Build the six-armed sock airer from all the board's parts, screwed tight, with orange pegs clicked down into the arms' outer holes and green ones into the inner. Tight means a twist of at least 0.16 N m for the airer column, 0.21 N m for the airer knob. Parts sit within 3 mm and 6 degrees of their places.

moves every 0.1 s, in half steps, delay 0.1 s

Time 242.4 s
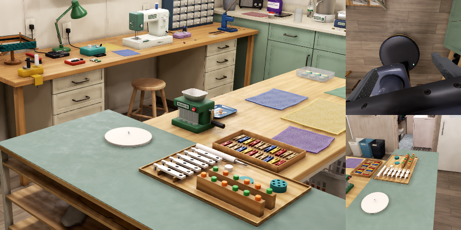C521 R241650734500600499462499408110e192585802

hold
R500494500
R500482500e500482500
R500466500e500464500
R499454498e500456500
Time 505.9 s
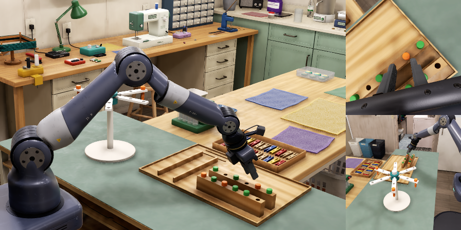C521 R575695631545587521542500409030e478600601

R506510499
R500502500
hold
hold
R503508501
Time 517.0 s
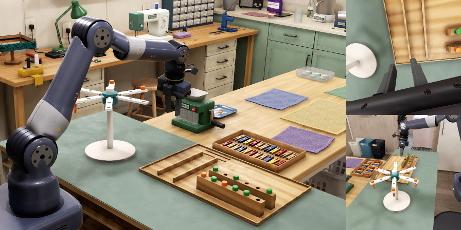C521 R510665681500599516582510444030e449583617

R568572413487520501500
R568572415487520500500
R564566419488520499500
R555558433489516501500
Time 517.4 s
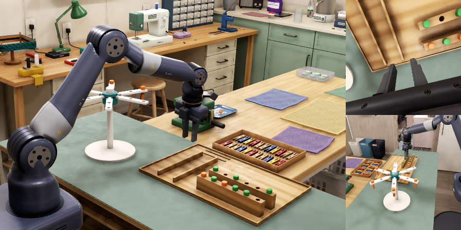C521 R527683660500600505570504429030e463591615

R542546447491512500500
R529538462495510498500
R516528477497506499500
R507526486
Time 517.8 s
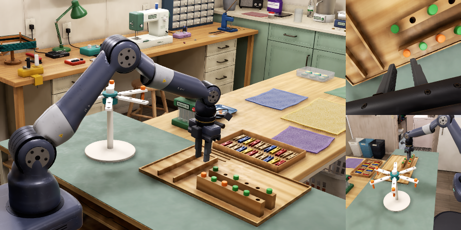C521 R535692650500600501564500423030e469595614

R503520492499502498500
hold
R497500499500500500500
hold
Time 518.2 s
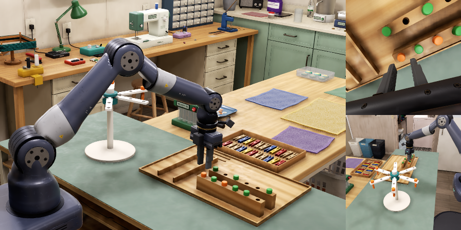C521 R536696648500600500563500422030e470597614

hold
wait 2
R496498502
hold
hold
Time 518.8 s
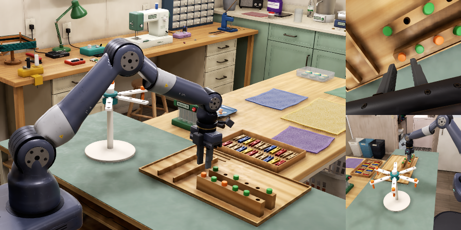C521 R536696649500600500563500422030e470597614

hold
R500514500
R501528502
R502534504
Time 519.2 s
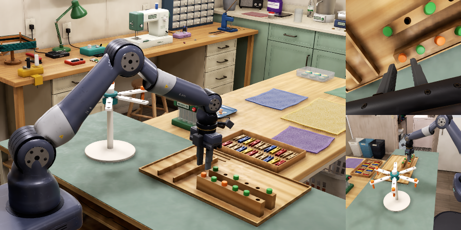C521 R536699649500600500563500422030e472598615

R501532502
R500528500
R499522498
hold
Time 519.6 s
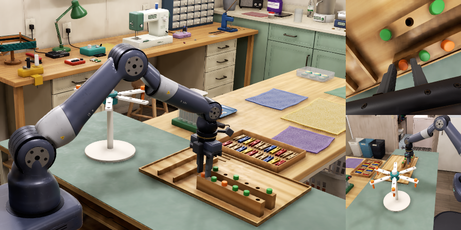C521 R536705650500600500563500422030e473601616

R497504499
hold
R499498498500500500483
hold
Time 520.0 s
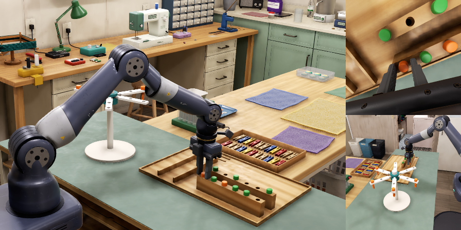C521 R536706650500600500563500422029e474602616

R499498498
hold
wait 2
R497478499
R497452499
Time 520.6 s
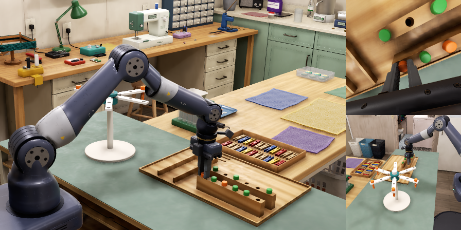C521 R536706650500600500563500422018e474602616

R496420500
R490398502500498500500
R461396516500490500500
R429402529500484500500
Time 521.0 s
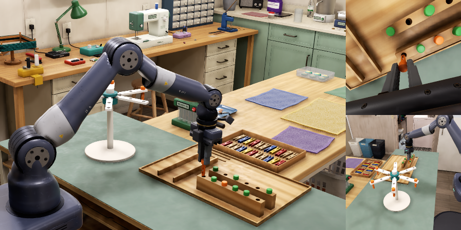C521 R535691650500600500563500423018e469595614

R407412537500480500500
R400420540501480502500
R396422542501478502500
R396422542501478502500
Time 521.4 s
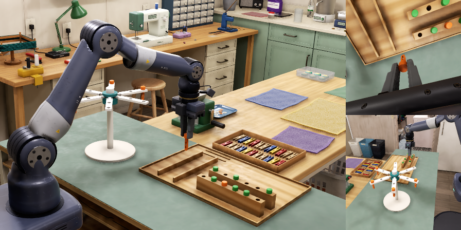C521 R517672658501600500573500432018e453583612

R399424543500478500500
R399426543500478500500
R394426543501476502500
R392432544499476503500
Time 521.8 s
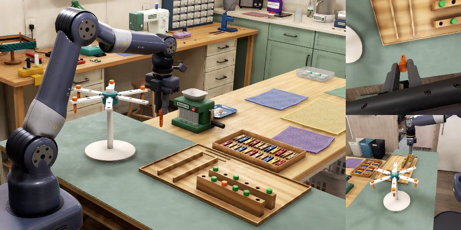C521 R495655667501600500584499445018e437575610

R389442545499478503500
R386454549501478502500
R390474547500478500500
R400494540500480500490
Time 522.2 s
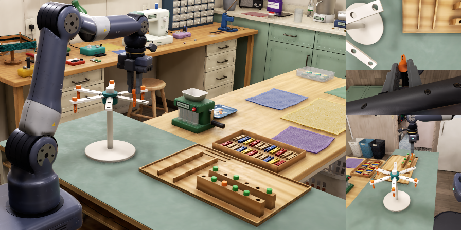C521 R471642678500600500592500461018e426571607

R420504533501484502500
R442510523501490502500
R465516514501494502500
R481518507
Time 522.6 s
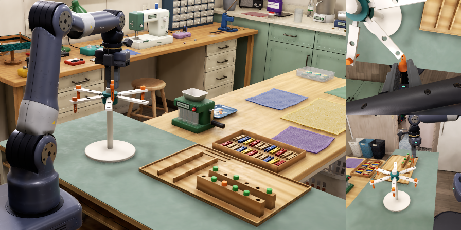C521 R452643686500600500596499472017e421571609

R494512501
hold
hold
hold
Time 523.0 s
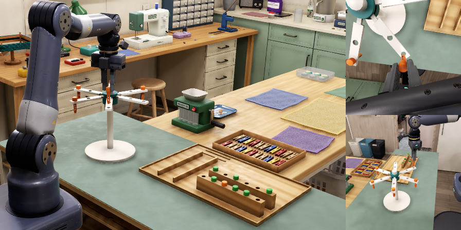C521 R451645686500600500596500473017e421571609

hold
hold
R504500498
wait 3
R498506496
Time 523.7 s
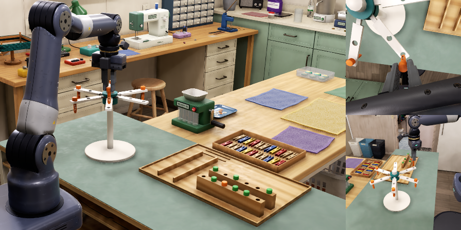C521 R451645686500600500596500473017e421571609

R496514495
R498520496
R499520498
R501524497
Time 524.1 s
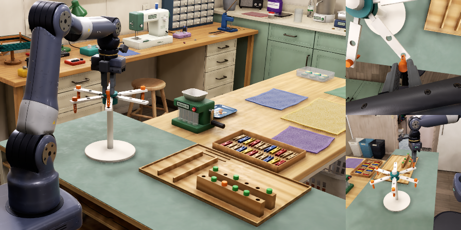C521 R451649686500600500596500473017e421571610

R502528499
R501532497
R499532498
R499530498
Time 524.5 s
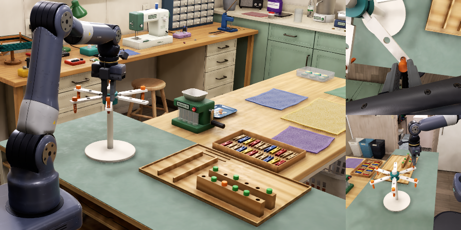C521 R451656686500600500596500473017e422572612

R501528497
R501526497
R501526497
R501528497
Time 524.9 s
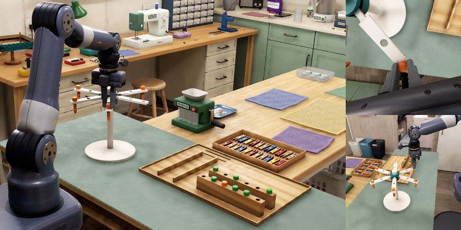C521 R451661686500600500596500473017e422572613

R501534497
R501534497
R501528497497500499500
R501508497
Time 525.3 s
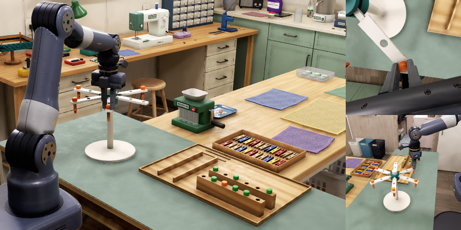C521 R451662686500600501596500473018e422572613

R499488498
R501486497
hold
hold
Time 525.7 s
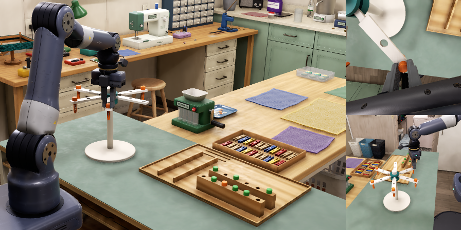C521 R451661686501600500596499473018e422572613

R500498496
hold
hold
hold
R501498497
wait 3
R501498497500500500513
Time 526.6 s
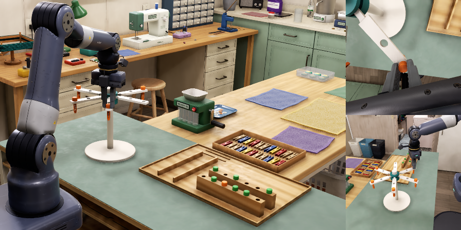C521 R451661686501600500596499473018e422572613

hold
hold
hold
R499494498
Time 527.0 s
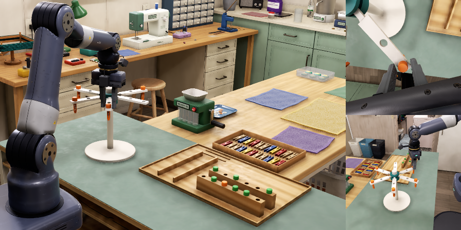C521 R451661686501600500596499473031e422572613

R501474497
R510454493
R539450480500508500500
R569458463500516500500
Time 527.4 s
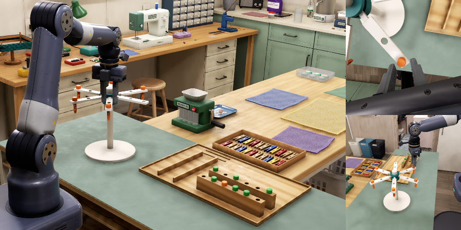C521 R454653685501600500596499471031e422571610

R594464451501522502500
R611472444500526500500
R618494440500528500500
R616516441500528500500
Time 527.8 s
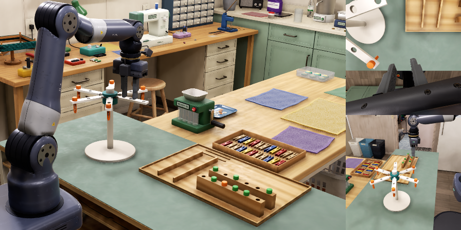C521 R474648675500600500590500456031e426571607

R612536443499526498500
R611550444499526498500
R605560446499526498500
R605566446499528498500
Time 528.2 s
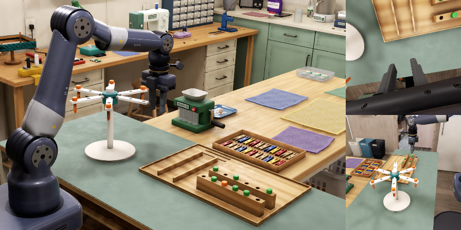C521 R498656663500600500579500439031e436574608

R602568448500526500500
R602570448500526500500
R600570449499526498500
R598568450499526498500
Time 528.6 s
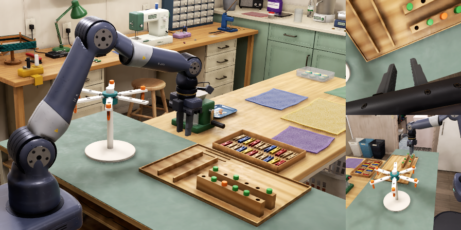C521 R520671651499600500566501425031e452581610

R602570448499526498500
R599568452501524497500
R590562456501522497500
R575554463500520500500
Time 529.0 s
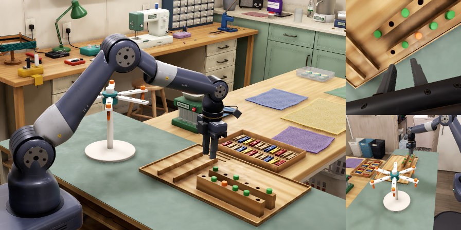C521 R542686641500600500550500414031e469593609

R552542474500514500500
R535534481499508498500
R517526490499504498500
R506522495
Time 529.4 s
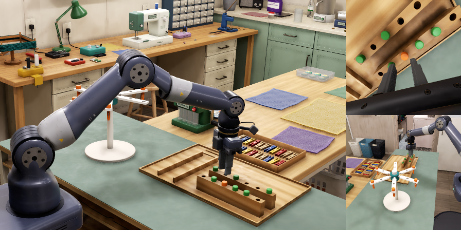C521 R553695635500600500542500409031e479603608

R501514497502502499500
hold
hold
hold
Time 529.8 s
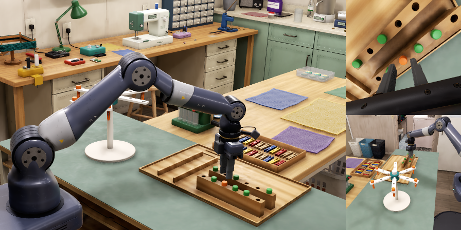C521 R553698635500600501541501409031e481605608

hold
R498498501
R496498502
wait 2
R497500499
R496508497
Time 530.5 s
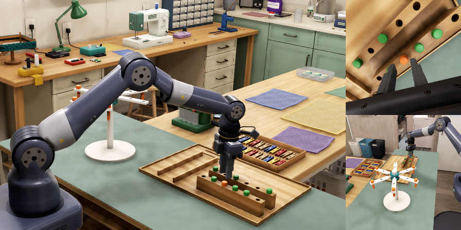C521 R553698635500600500541501409031e480605608

R495520498
R496528497
R496528497
R496524497
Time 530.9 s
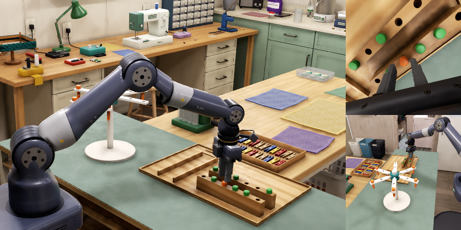C521 R552701635500600501541501409031e481606608

R497518499
R497510499
hold
hold
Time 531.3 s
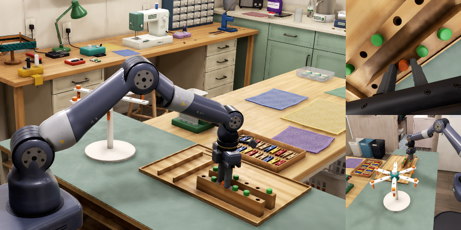C521 R552706635500600500541501409031e482608609

R499498498499500498483
hold
hold
hold
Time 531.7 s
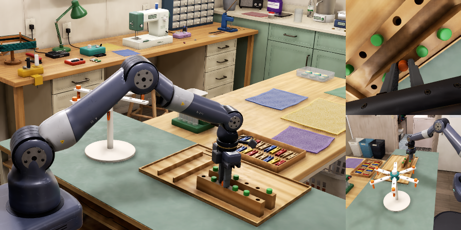C521 R552706635500600500541500409018e482608609

hold
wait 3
R498478501
R498454501
R498424501
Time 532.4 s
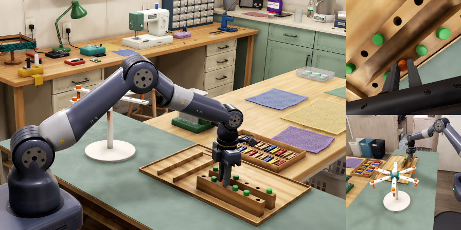C521 R552703635501600500541500409018e482607609

R493406503501498502500
R472398524500492500500
R450406548500488500500
R433420564498484501500
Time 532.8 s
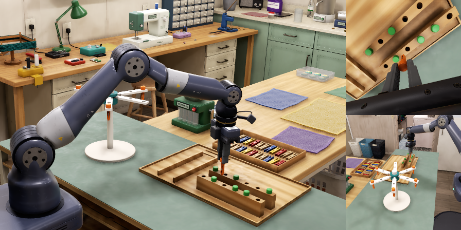C521 R548683639501600500545500411018e475599608

R426428572498482501500
R420432575501480502500
R418432576501480502500
R419432578500480500500
